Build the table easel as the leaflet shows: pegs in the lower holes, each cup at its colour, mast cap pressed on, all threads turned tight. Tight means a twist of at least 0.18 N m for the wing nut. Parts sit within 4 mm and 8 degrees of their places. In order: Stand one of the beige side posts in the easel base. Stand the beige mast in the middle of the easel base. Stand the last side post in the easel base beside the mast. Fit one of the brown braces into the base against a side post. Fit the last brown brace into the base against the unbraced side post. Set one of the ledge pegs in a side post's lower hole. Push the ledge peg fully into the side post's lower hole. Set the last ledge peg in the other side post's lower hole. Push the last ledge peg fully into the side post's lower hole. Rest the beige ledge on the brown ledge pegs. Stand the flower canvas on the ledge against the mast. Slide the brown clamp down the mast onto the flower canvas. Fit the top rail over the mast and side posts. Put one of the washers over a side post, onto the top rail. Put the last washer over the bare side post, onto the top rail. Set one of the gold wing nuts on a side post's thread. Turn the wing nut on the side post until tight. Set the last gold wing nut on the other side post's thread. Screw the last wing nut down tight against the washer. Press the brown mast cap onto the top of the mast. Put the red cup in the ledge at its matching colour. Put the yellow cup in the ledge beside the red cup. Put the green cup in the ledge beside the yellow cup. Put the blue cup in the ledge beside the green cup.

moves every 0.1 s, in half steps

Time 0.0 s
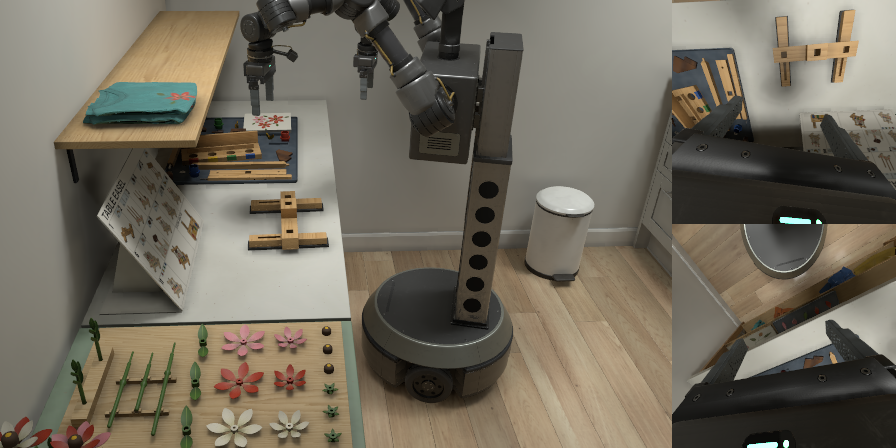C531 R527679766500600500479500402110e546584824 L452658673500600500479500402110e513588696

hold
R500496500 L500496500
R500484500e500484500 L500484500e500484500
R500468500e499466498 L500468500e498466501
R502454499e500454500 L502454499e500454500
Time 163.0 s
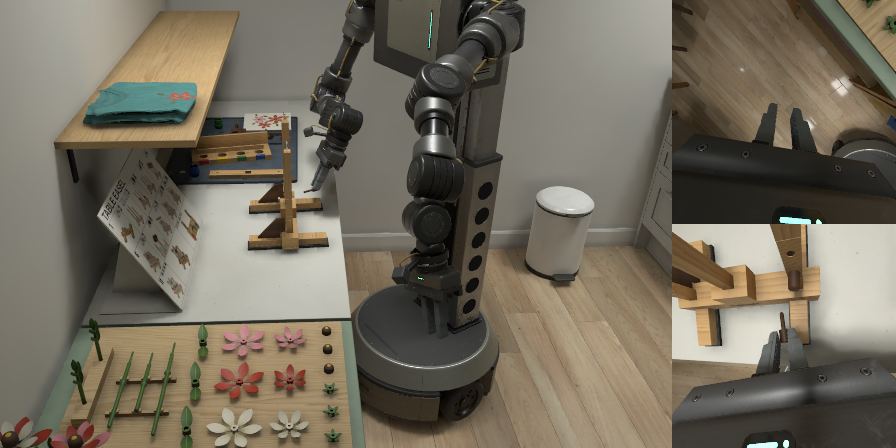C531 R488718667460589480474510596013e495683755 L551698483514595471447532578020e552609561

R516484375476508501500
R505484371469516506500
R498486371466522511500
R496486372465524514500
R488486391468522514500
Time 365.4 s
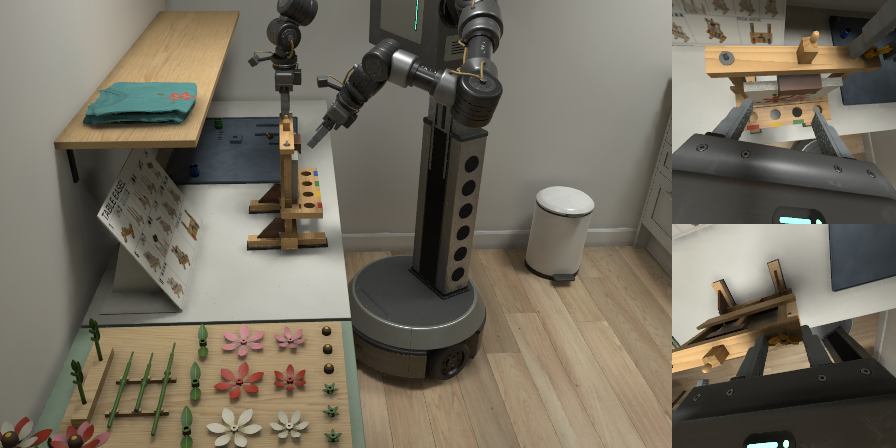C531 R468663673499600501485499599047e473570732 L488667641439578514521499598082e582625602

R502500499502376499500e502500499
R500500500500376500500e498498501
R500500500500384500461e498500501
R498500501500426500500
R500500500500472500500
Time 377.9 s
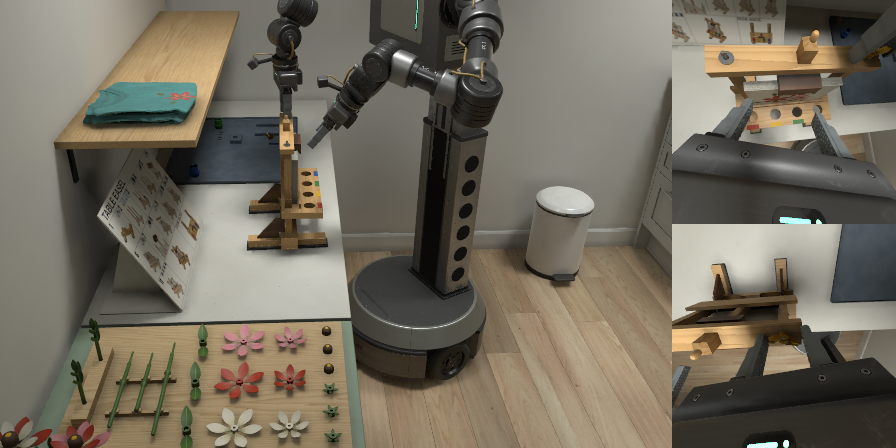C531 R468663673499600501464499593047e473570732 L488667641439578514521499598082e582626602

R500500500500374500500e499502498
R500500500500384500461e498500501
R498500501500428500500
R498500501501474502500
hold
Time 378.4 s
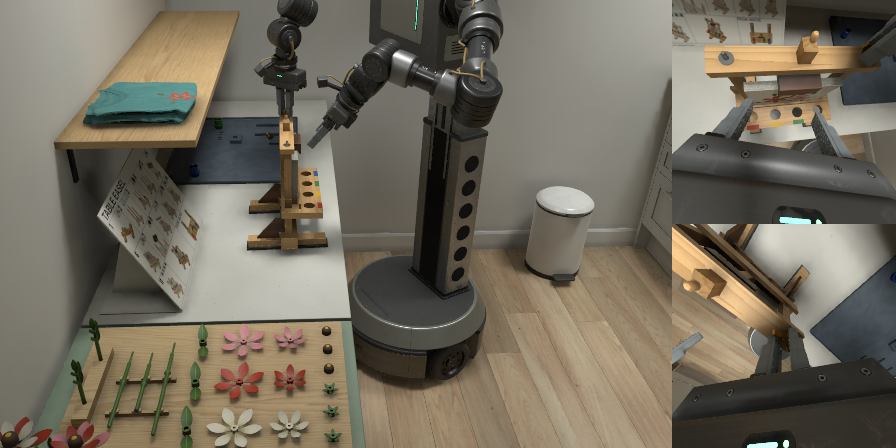C531 R468664673498600500414498550013e473570732 L488667641439578514521499598082e582625602

R503500500500500500500
hold
R500500500500508500500
R500500500500550500500
R500500500499596498504
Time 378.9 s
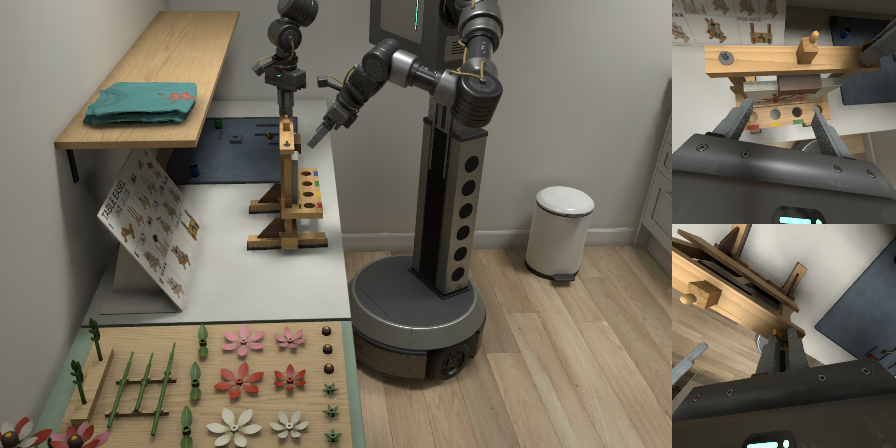C531 R468664673498600501428498570013e473571732 L488667641439578514521499598082e582625602

R500500500497620500500
R500500503498622501500
R500500503498622501500e493518500
R501500502497622500500e497506500
R500500500499624498500e500500500
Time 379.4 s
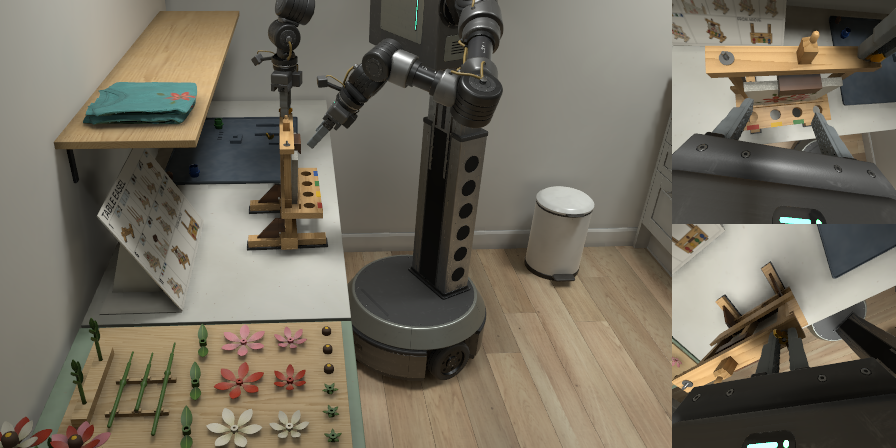C531 R468664673499600500530500595013e470577732 L488667641439578514521499598082e582625602

R500500500500624500500e502502499
R500500500500626500500e500502500
R501500502498624501500e500500500
R501500502498624501500e498502501
R500500500498622501500e502502499
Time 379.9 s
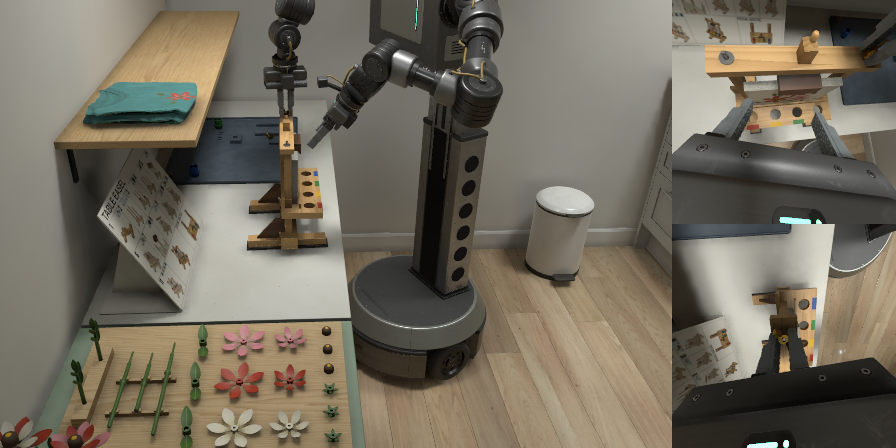C531 R468664673499600500599501513013e470577732 L488667641439578514521499598082e582625602

R500500500499624498500e500500500
R500500500499614498500e502498499
R500500500500574500500
R501500502500528500500
hold
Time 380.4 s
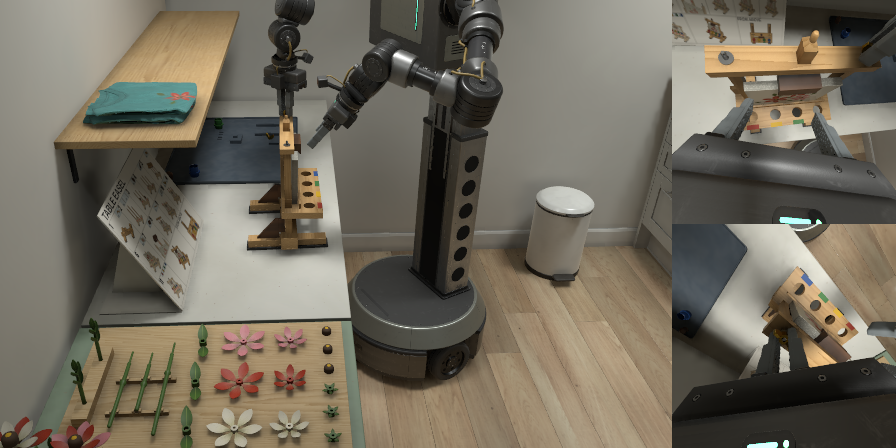C531 R468664673499600500586501449013e470577732 L488667641439578514521499598082e582625602

hold
R500500500500500500534
hold
hold
hold
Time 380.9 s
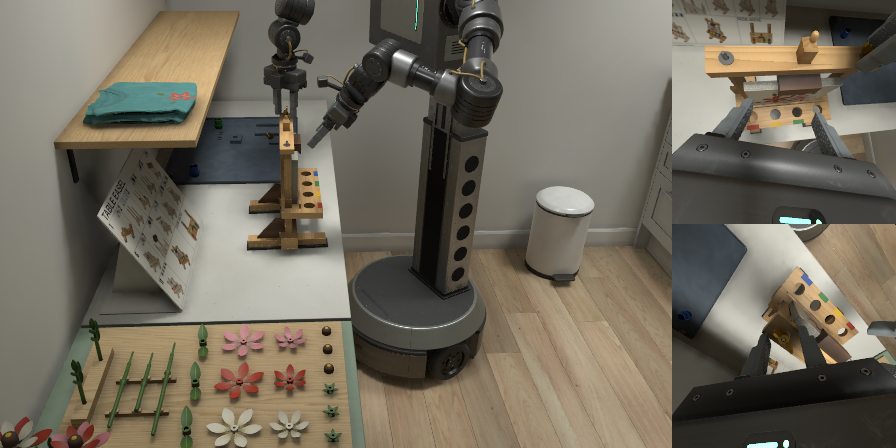C531 R468664673499600500586501449046e470577732 L488667641439578514521499598082e582625602

hold
hold
R500498503500492500500
R501498502500450500500e504482502
R500500500500404500500
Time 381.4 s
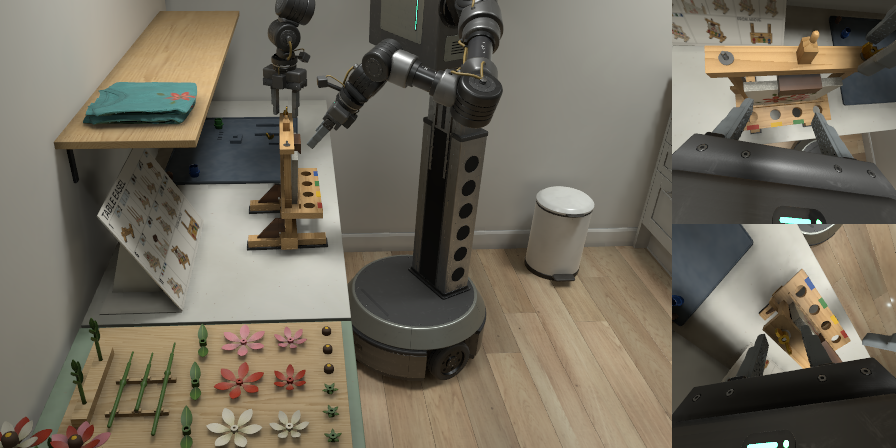C531 R468664673499600500596501471047e470576732 L488667641439578514521499598082e582625602

R500500500503382500500
R500498500503378500500
R501500502502378499500
R500500503502376499500e503490500
R500500503502376499500e500500500
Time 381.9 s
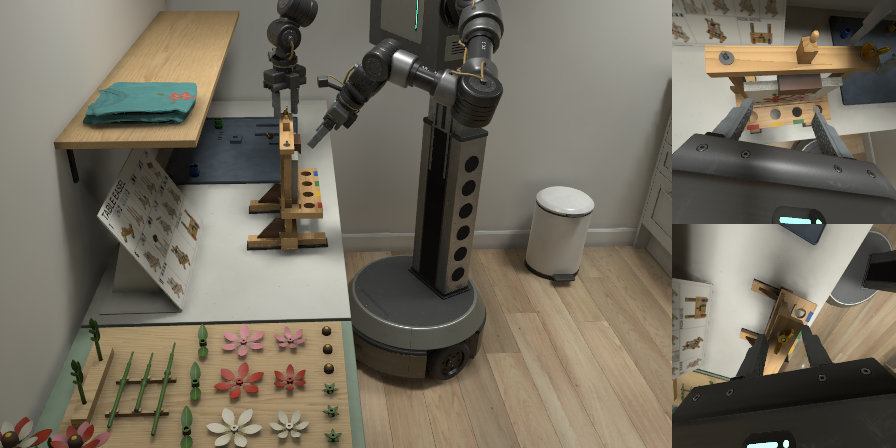C531 R468664673499600501568500573047e473570732 L488667641439578514521499598082e582625602

R500500500500378500500e498500501
R500500500500378500500e500502497
R500498500501376502500e499504498
R500500500503376500500e502502499
R500500500502378499500e502500499
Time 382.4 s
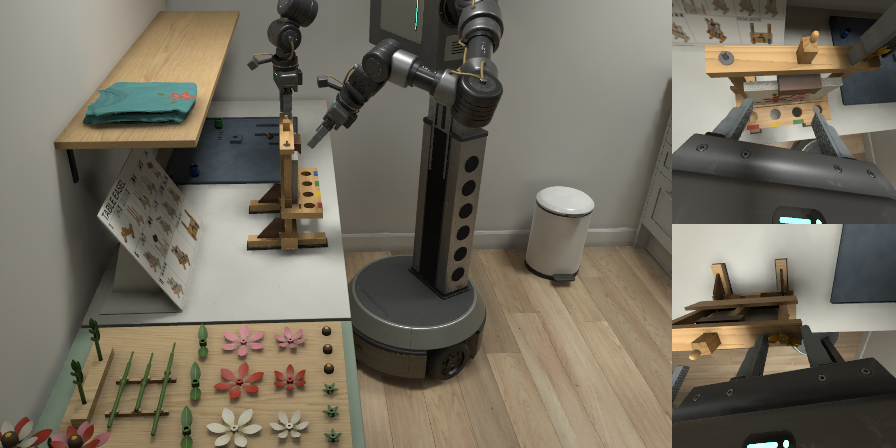C531 R468664673499600501463499593047e473571732 L488667641439578514521499598082e582625602

R500500500502378499500e501496502
R498500501500386500461e498498501
R500500500500426500500
R501498502500472500500
hold
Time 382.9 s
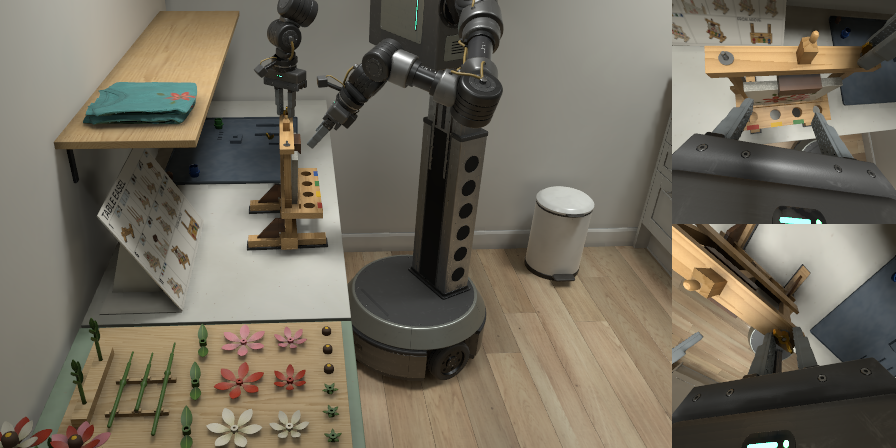C531 R468664673499600500414499550019e473570732 L488667641439578514521499598082e582625602

hold
R500500500
hold
hold
R500500500500544500504
R500500500498588501500
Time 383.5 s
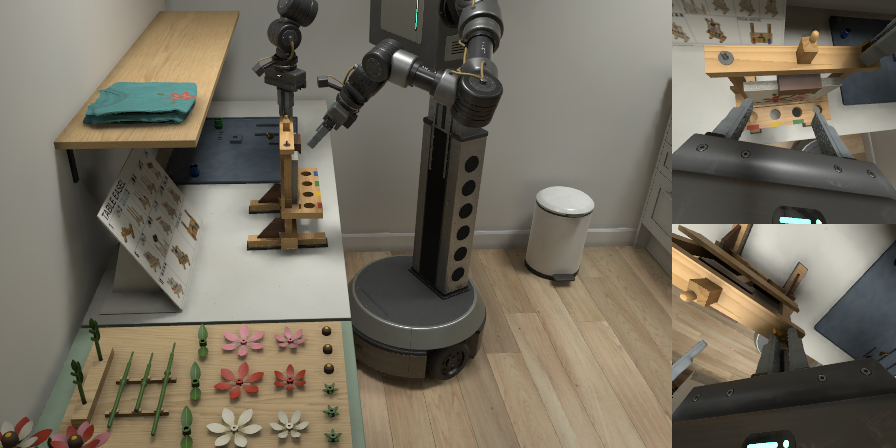C531 R468664673499600501420499560013e473571732 L488667641439578514521499598082e582625602

R500500500498606501500
R498500501498608501500
R498500501499608498500
R500500503499610498500e492514503
R501500502500608500500e502502499
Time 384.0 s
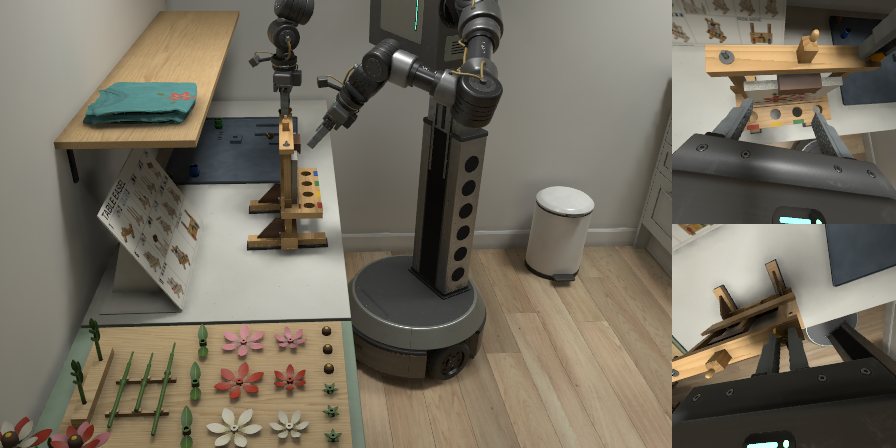C531 R467664673499600500515500599013e470577732 L488667641439578514521499598082e582625602

R501500502498608501500e503494498
R500500500500608500500
R500500500500610500500e500502500
R500500500498606501500e501494502
R501500502498608501500e500494503
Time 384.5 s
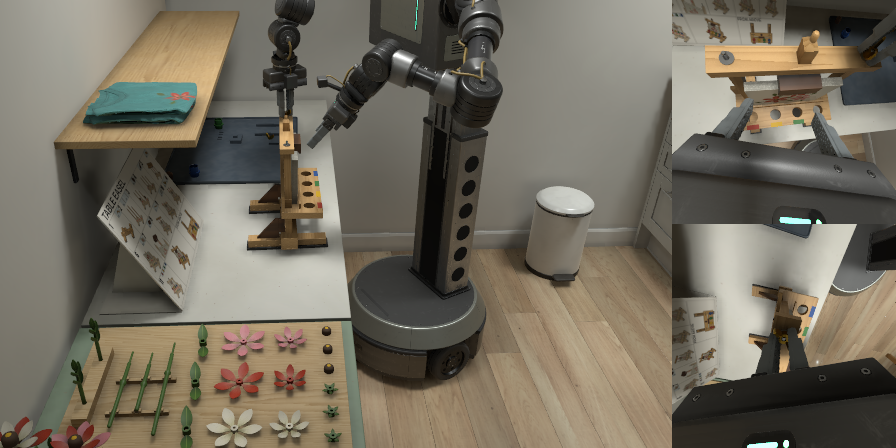C531 R468664673499600500590501543013e470577732 L488667641439578514521499598082e582625602

R501500502500606500500e502502499
R500500500499608498500e500500500
R500500500499610498500e498500501
R501500502498602501500e498500501
R501500502500564500500
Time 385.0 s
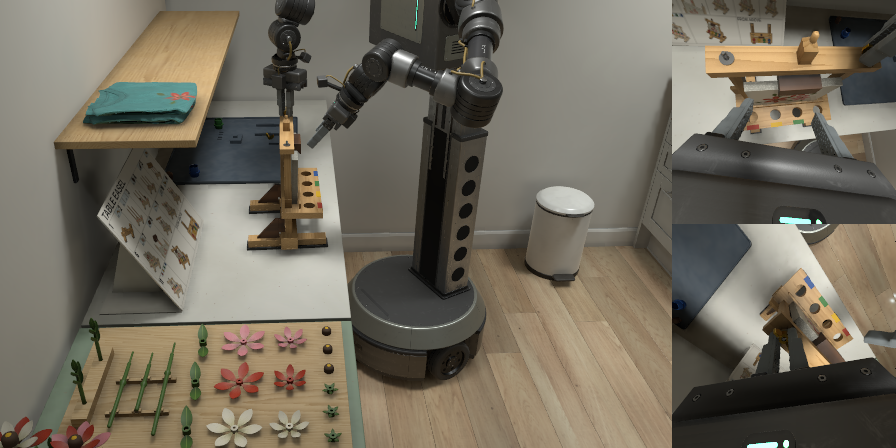C531 R468664673499600500588501453013e470577732 L488667641439578514521499598082e582625602

R500500500500524500500
R500500500
hold
R501500502500500500534
hold
hold
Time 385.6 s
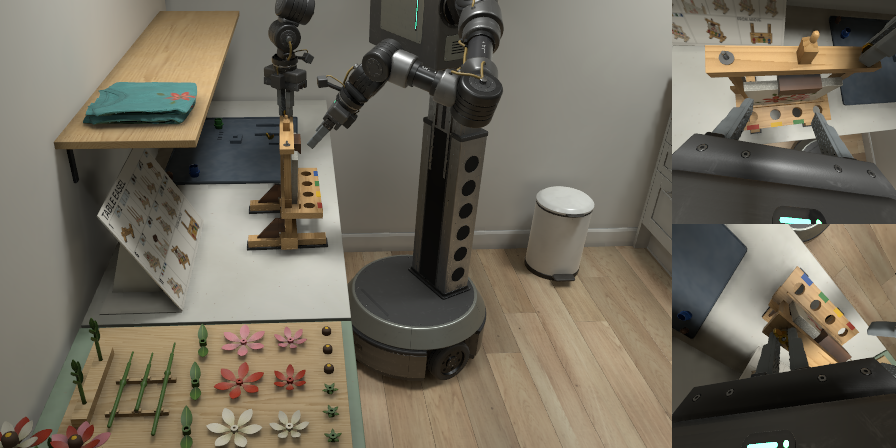C531 R468664673499600500586501449019e470577732 L488667641439578514521499598082e582625602

hold
hold
hold
R500500500500490500500
R500500500500450500500
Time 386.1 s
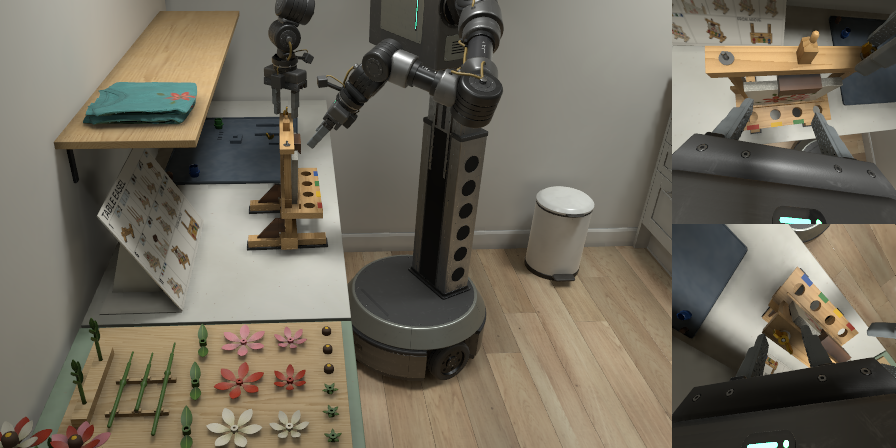C531 R468664673499600500587501451047e470577732 L488667641439578514521499598082e582625602

R500500500500406500500e508472501
R498498501502382499500
R500498503503376500500
R501500502502376499500
R500500500502378499500e504492499
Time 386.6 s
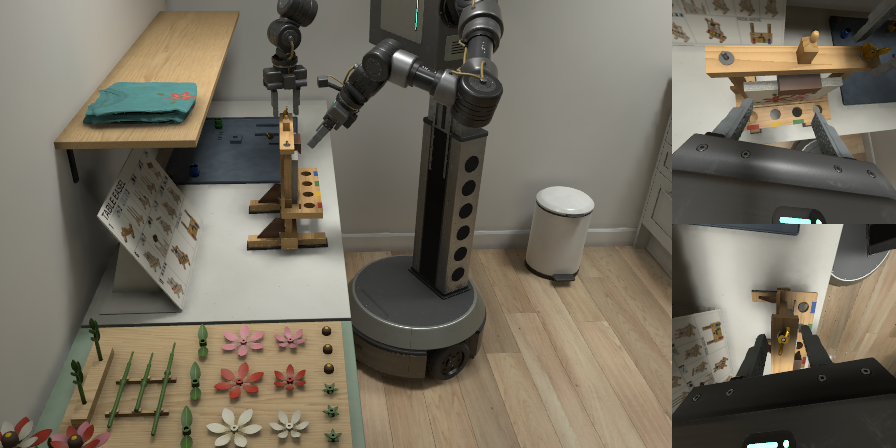C531 R468664673499600500589501546047e473570732 L488667641439578514521499598082e582625602

R500500500502376499500e500502500
R498500501500376500500e499504498
R500500500501378502500e500502500
R500498500501376502500e502498499
R501500502502376499500e502498499
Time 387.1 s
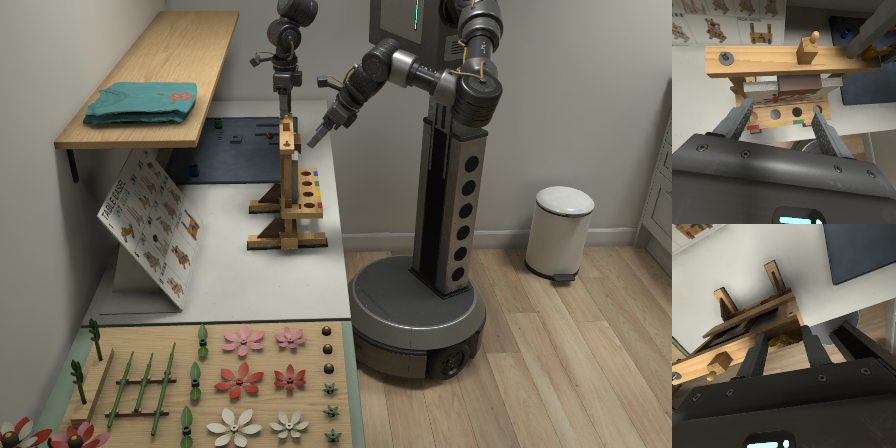C531 R468664673499600500497499600047e473571732 L488667641439578514521499598082e582625602

R500500500502376499500e502500499
R500500500502376499500e500502500
R500498500500384500461e498500501
R498500501500426500500
R500500500500472500500
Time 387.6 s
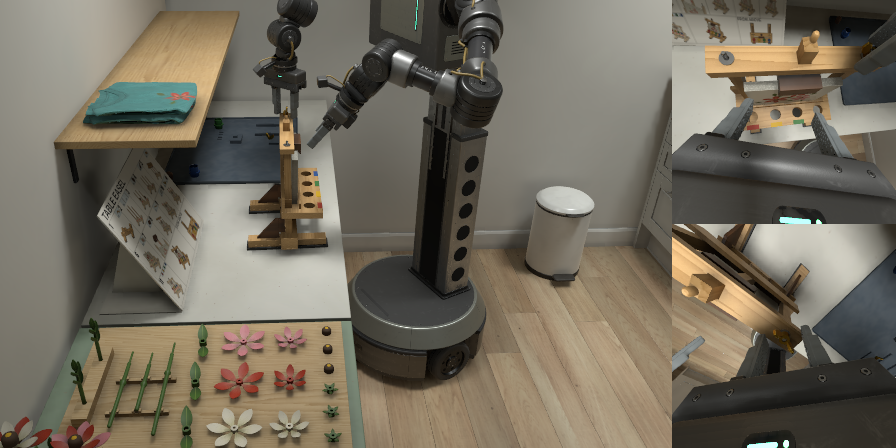C531 R467664673499600500415499552040e473570732 L488667641439578514521499598082e582626602

hold
hold
hold
hold
hold
R501500502498544501504
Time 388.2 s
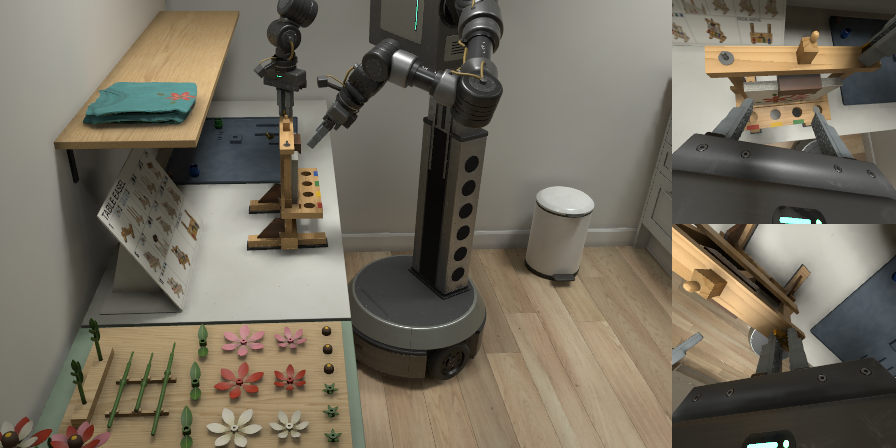C531 R468664673499600501414499551013e473570732 L488667641439578514521499598082e582625602

R501500502498586501500
R498500501498606501500
R498500501500606500500
R500500500499606498500e493520500
R501500502497608500500
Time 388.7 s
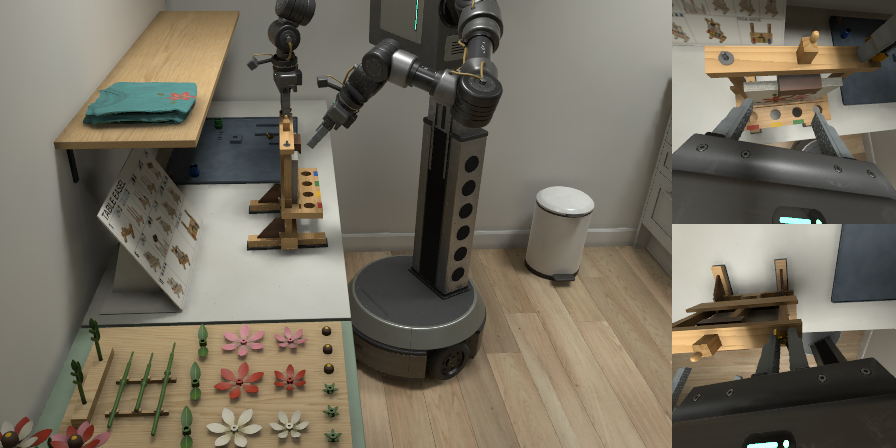C531 R468664673499600500485499599013e471576732 L488667641439578514521499598082e582625602

R501500502498608501500e497502502
R500500500500608500500e503494500
R500498500500606500500e503500498
R501498502500608500500e500502500
R501500502499608498500e498500501
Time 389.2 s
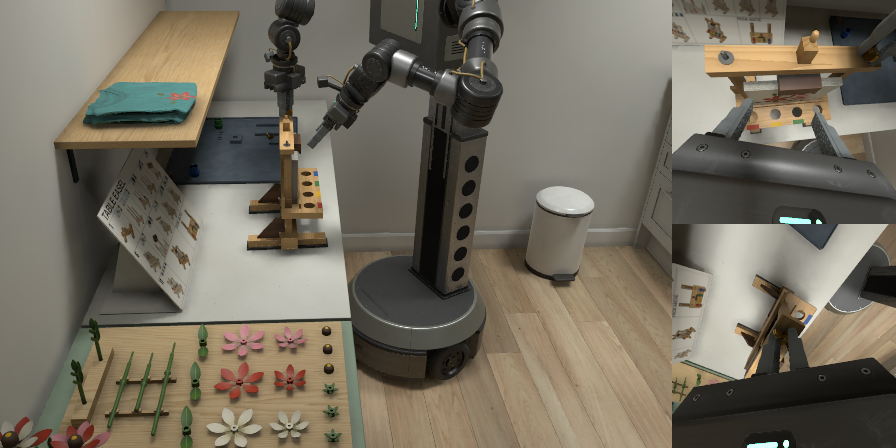C531 R468664673499600500574501567013e470577732 L488667641439578514521499598082e582625602

R500500500499606498500e502498499
R501498502500608500500e502500499
R501498502500610500500e502500499
R501500502498608501500e498500501
R500498500498602501500e500502500
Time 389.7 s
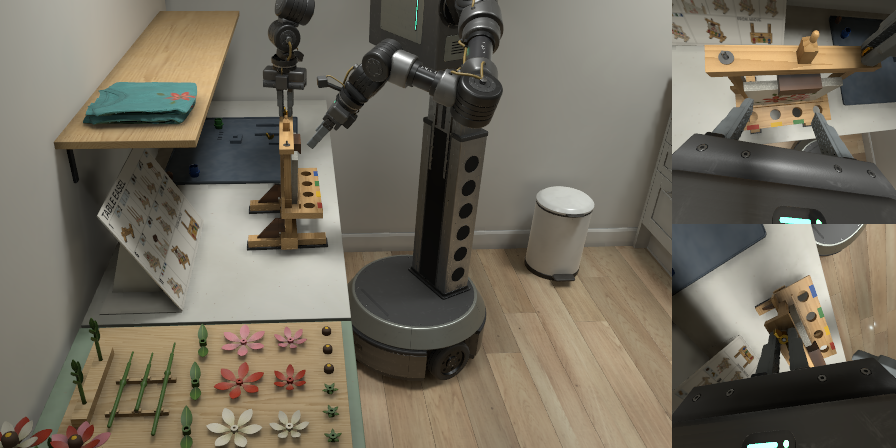C531 R468664673499600500597501476013e470577732 L488667641439578514521499598082e582625602

R500498500499564498500
R500498500499524498500
R500498500500506500500
hold
hold
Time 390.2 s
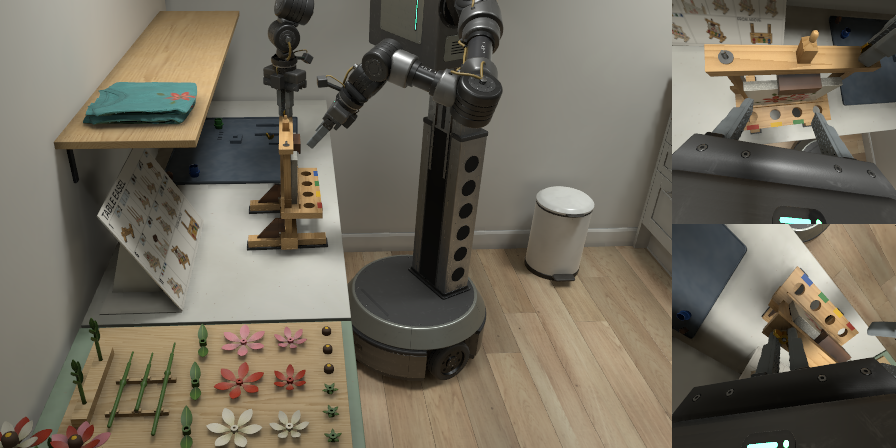C531 R468664673499600500586501449013e470578732 L488667641439578514521499598082e582625602

hold
hold
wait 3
R501498502500500500534
hold
hold
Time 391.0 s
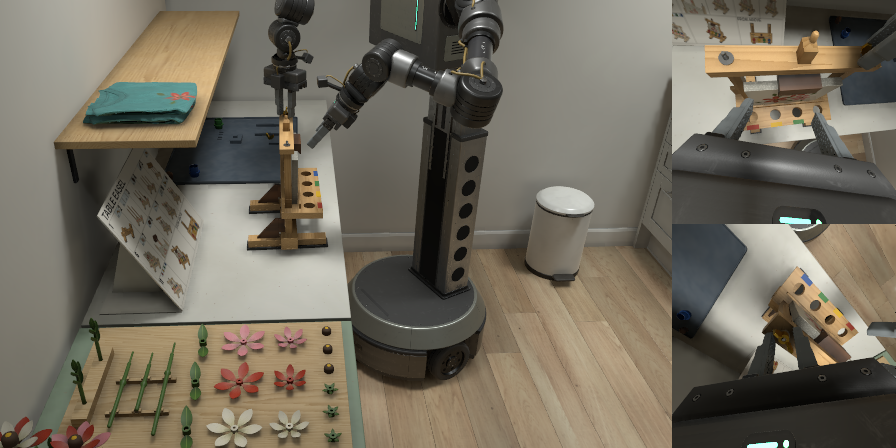C531 R468664673499600500586501449034e470578732 L488667641439578514521499598082e582625602

hold
R500500500
hold
R500500500500474500500
R500500500500426500500e507476500
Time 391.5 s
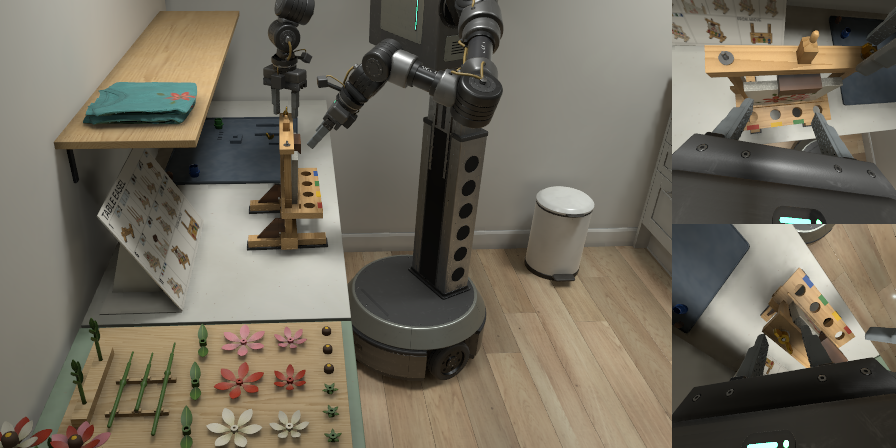C531 R468664673499600500592501461047e470577732 L488667641439578514521499598082e582626602

R500498500500390500500
R501498502503376500500
R501500502503376500500
R500500500502376499500e507486500
R500500500502378499500e501496502
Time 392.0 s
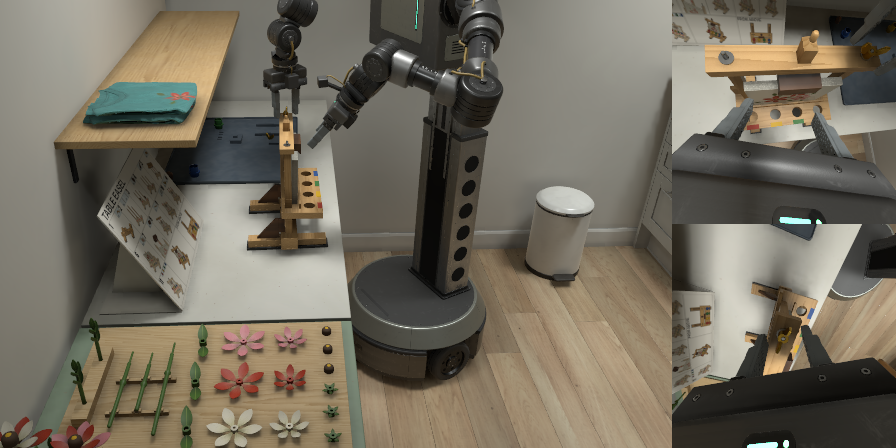C531 R468664673499600500576500565047e473571732 L488667641439578514521499598082e582625602

R498500501500378500500e500500500
R498500501500376500500e500498500
R500498500502376499500e502500499
R503498500503376500500e502502499
R503500500501378502500e500502500
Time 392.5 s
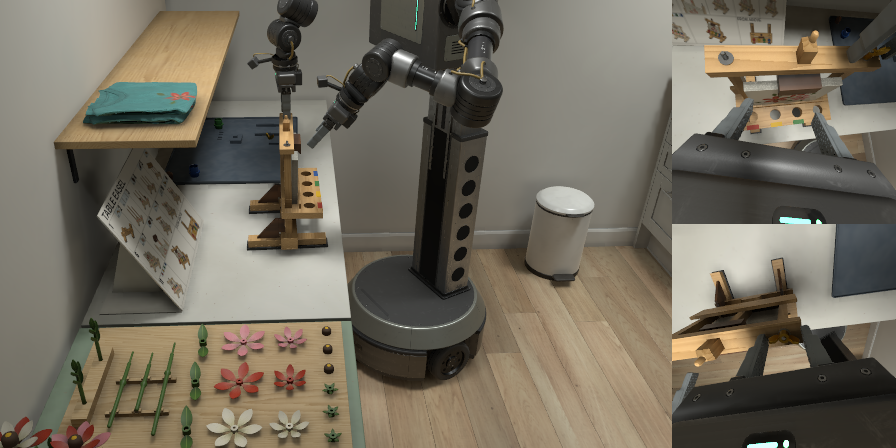C531 R468664673499600501484499599047e473571732 L488667641439578514521499598082e582625602

R500500500500378500500e498498501
R498500501502378499500e500498500
R498500501502404499461e500502500
R500500500500452500500
hold
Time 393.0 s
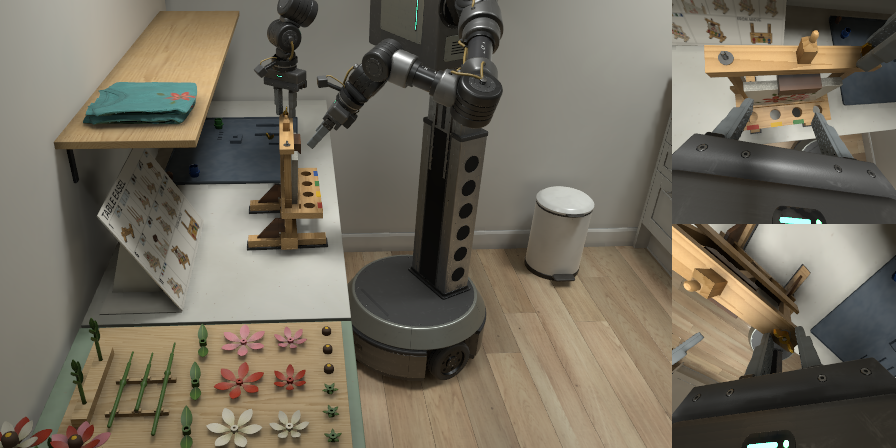C531 R468664673499600500414499551025e473571732 L488667641439578514521499598082e582626602

hold
hold
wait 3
R501500502500500500504
R501500502500506500500
R500500500500544500500
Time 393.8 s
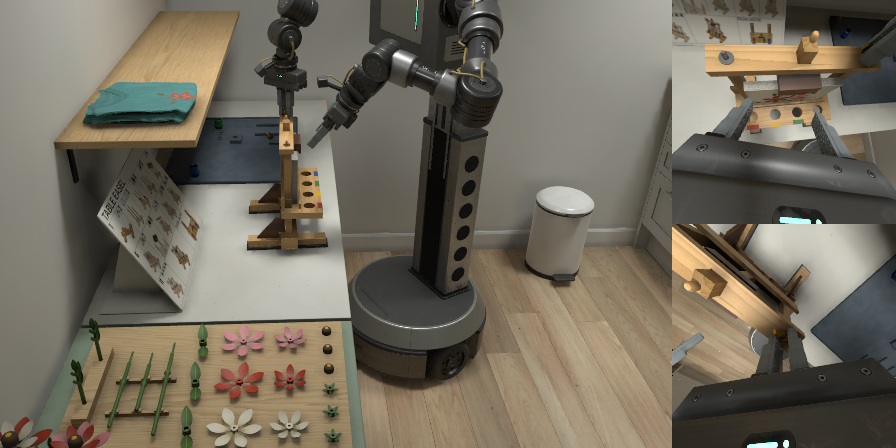C531 R468664673499600500416499554013e473571732 L488667641439578514521499598082e582626602

R500500500500584500500
R500500500500492500500
hold
R503500500500472500500
hold
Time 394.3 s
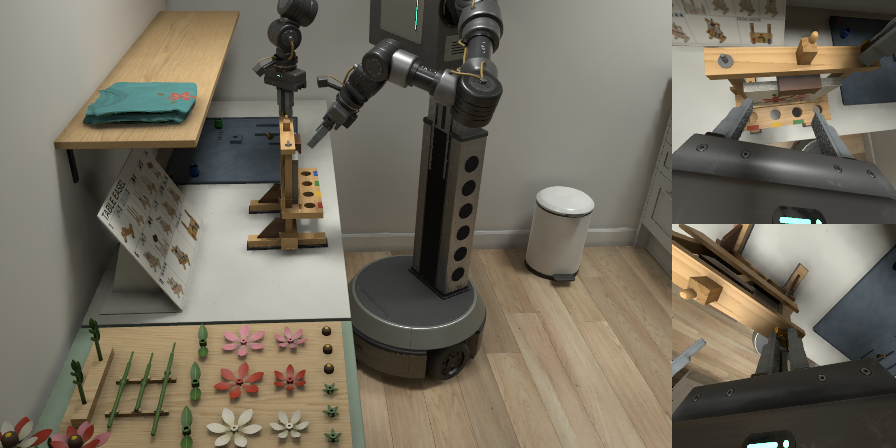C531 R468664673498600500418498558013e473571732 L488667641439578514521499598082e582626602

hold
hold
R502500499499500498500
R502498499499506498500
R502498499499512498500
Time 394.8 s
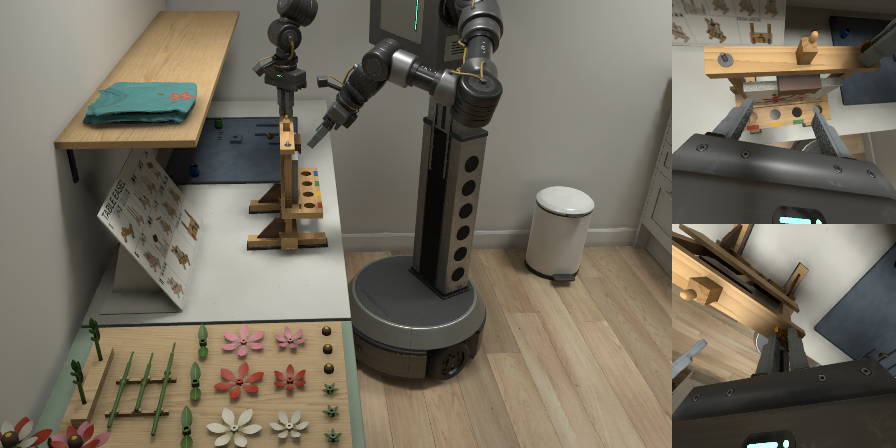C531 R468664673499600500420499560013e472572732 L488667641439578514521499598082e582626602

R499498498500518500500
R499498498500518500500
R502498499500518500500
R502498499500516500500
R500498500500510500500
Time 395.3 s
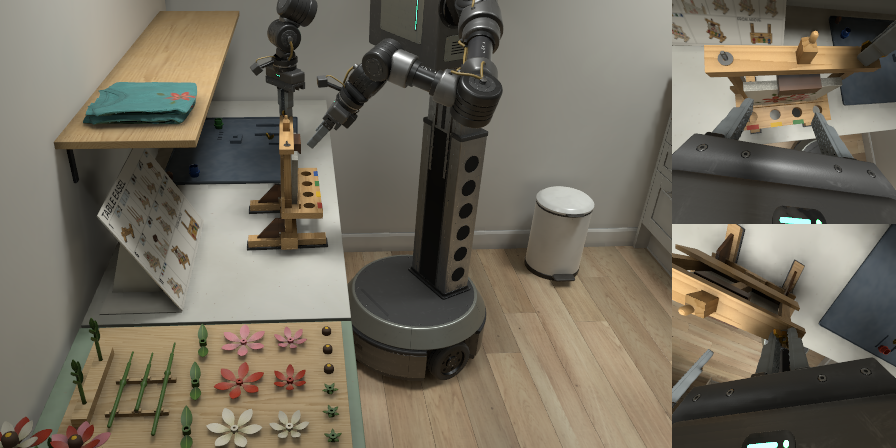C531 R468664673499600501430499571013e472573732 L488667641439578514521499598082e582626602

hold
hold
R500498500498506501500
R500498500498510501500
R500498500499508498500
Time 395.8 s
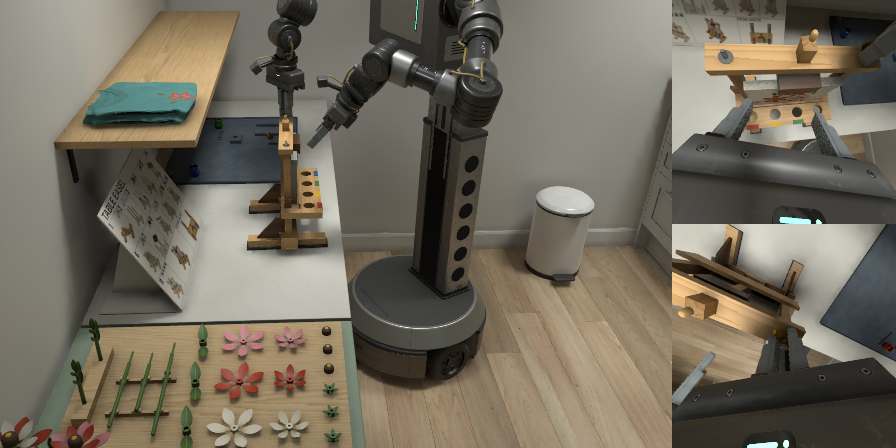C531 R468664673499600500432499574013e472573732 L488667641439578514521499598082e582626602

hold
hold
hold
R502498499500502500523
hold
hold
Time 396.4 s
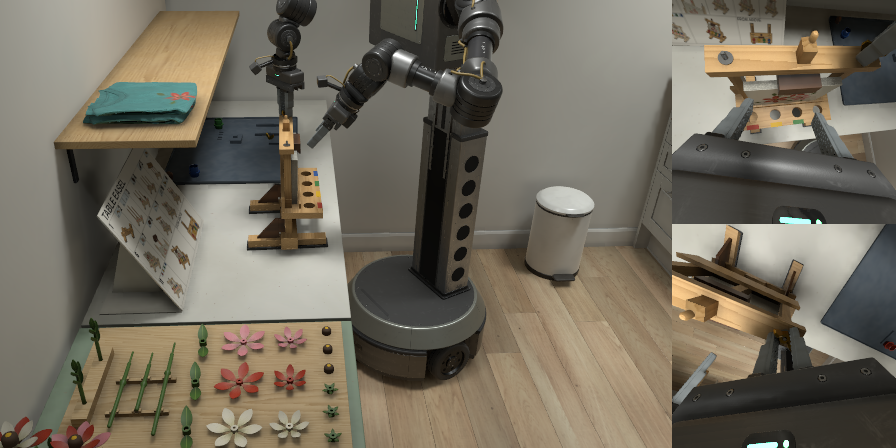C531 R468663673499600500433499574025e472573732 L488667641439578514521499598082e582626602

hold
hold
hold
R504500505
R507500510
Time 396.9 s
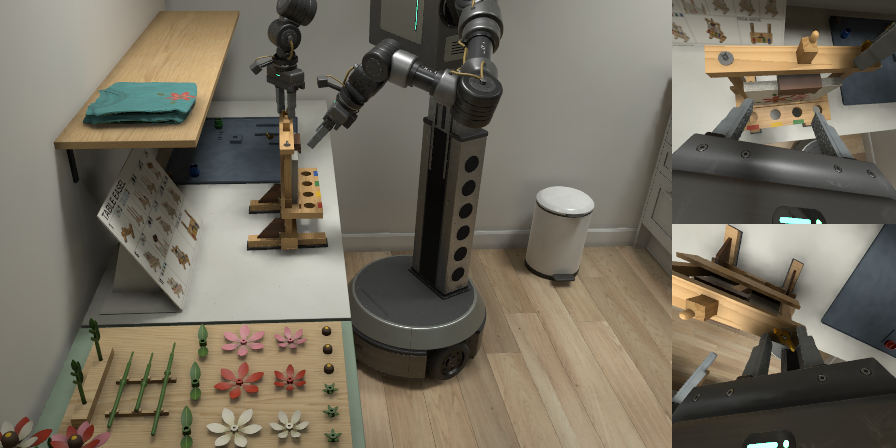C531 R468663673499600500433499575036e472573732 L488667641439578514521499598082e582626602

R518500517
R532500529
R537500535
R535500536
R523508540500506500490
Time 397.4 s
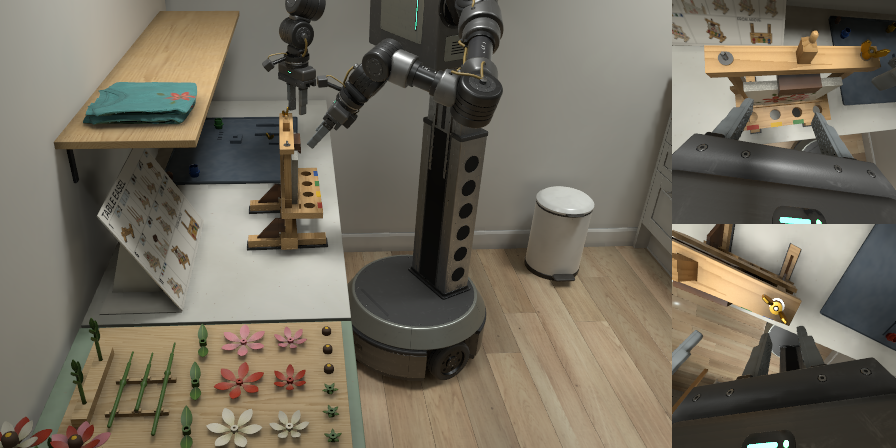C531 R476664681499600500434499575036e467571737 L488667641439578514521499598082e582626602

R503518550500512500500
R483532571500520500500e450510550
R472546592500528497500
R468552607500532497500
R466554611500532500500
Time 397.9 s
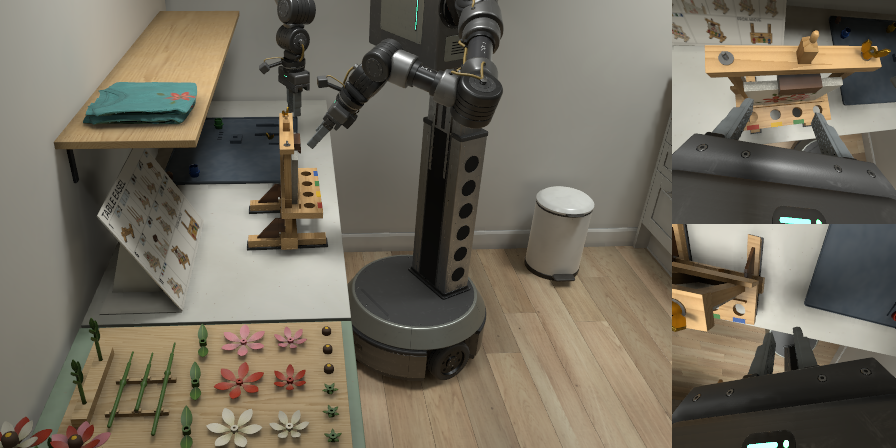C531 R471674703499600500452500588026e453576752 L488667641439578514521499598082e582626602

R468552610500532500500
R469552609500532500500
R468552610500532500500e455536592
R468554610502532499500e463532591
R468554610502532499500
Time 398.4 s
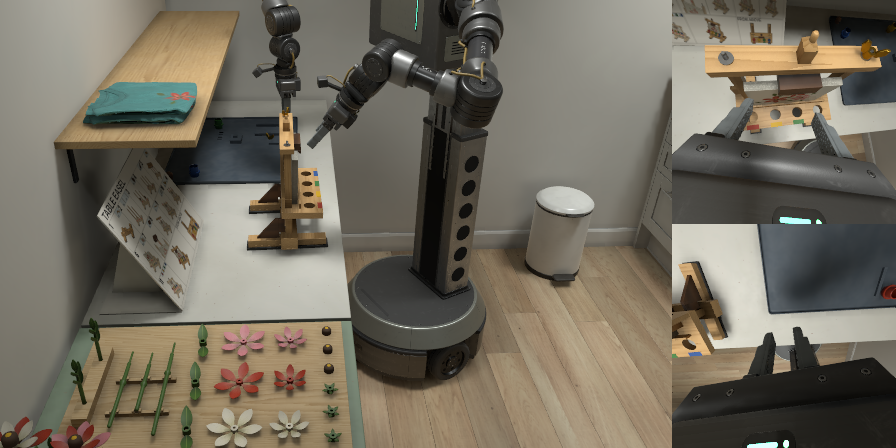C531 R462688732500600500480500598026e440586776 L488667641439578514521499598082e582626602

R468552610500534500500
R466552611500534500500
R468554610500532500500
R468554610500532500500e495536609
R468552610500532500500e503538616
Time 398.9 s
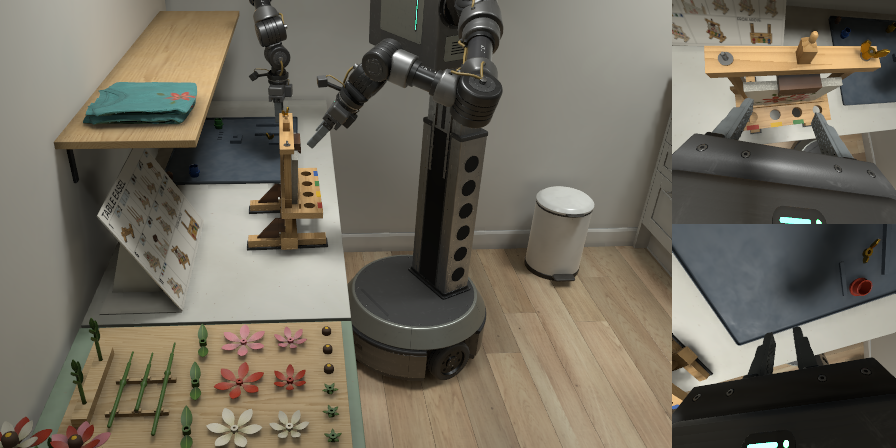C531 R454702760500600500510500599026e436597804 L488667641439578514521499598082e582626602

R468552610500534500500e513548626
R469554611500534500500
R466554611500532500500
R467554608500532500500
R468550607500532500500e541534600
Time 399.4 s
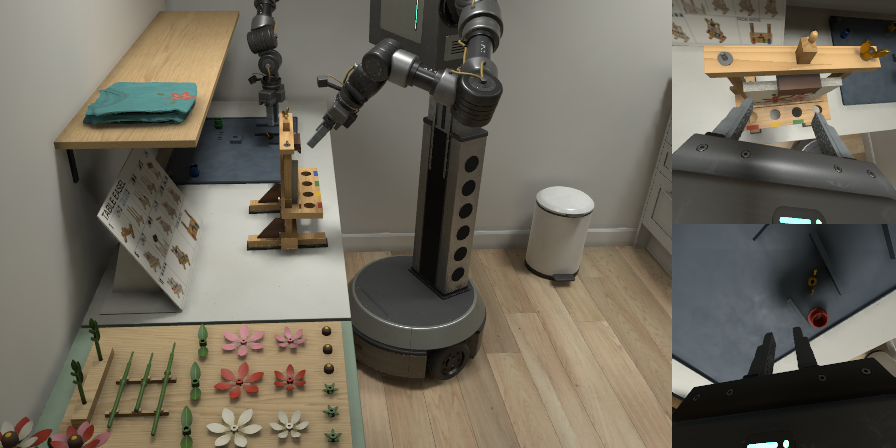C531 R445717789500600500539500592026e442607834 L488667641439578514521499598082e582625602

R469548604500532500500
R474542588500526500500
R482528562498518501500
R490516533501510502500
R496506511501504502500
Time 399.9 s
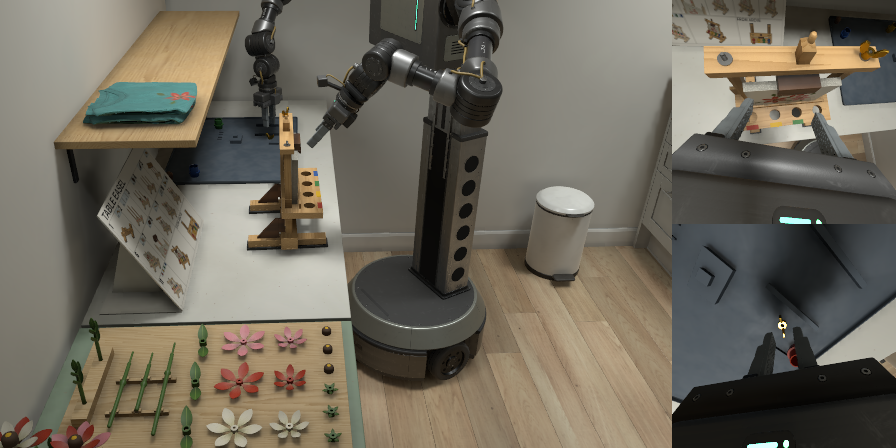C531 R440725807500600500555500584026e449611850 L488667642439578514521499598082e582626602

hold
hold
hold
hold
hold
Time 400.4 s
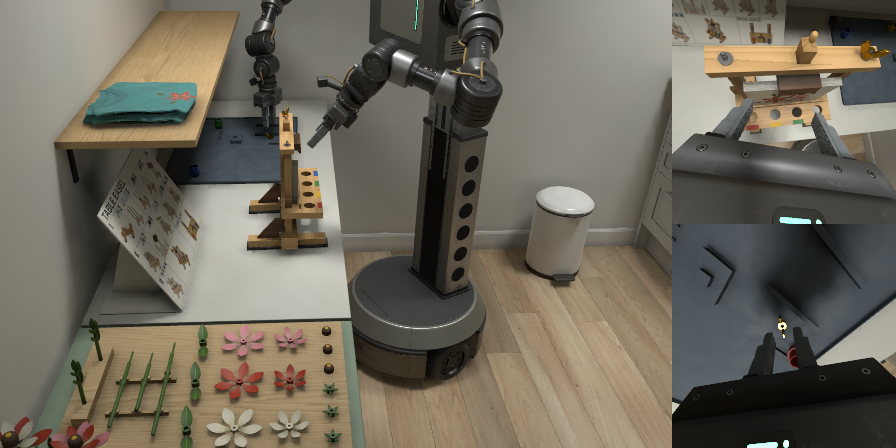C531 R440725807500600500555500583026e449612850 L488667641439578514521499598082e582626602

R500500497
hold
hold
hold
R501508502500502500500
R502516499500504500500
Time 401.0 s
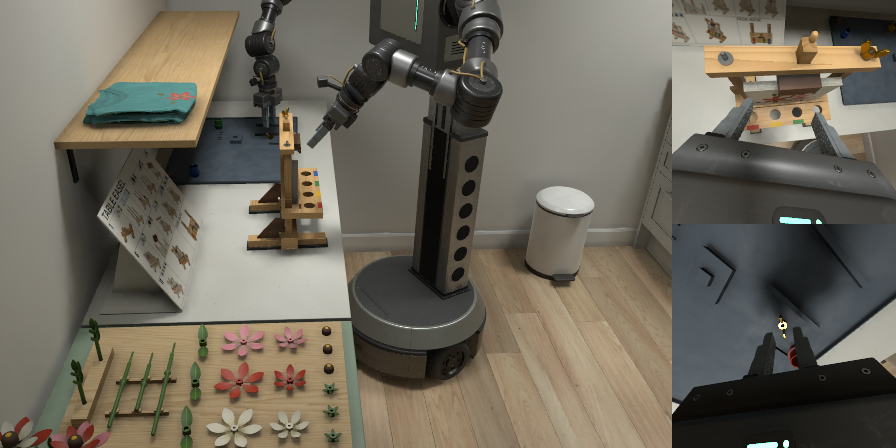C531 R441725806500600500555500583026e449612849 L488667641439578514521499598082e582626602

R500528497500506500500
R499538496500506500500
R500544497500504500500
R500540497
R500528500
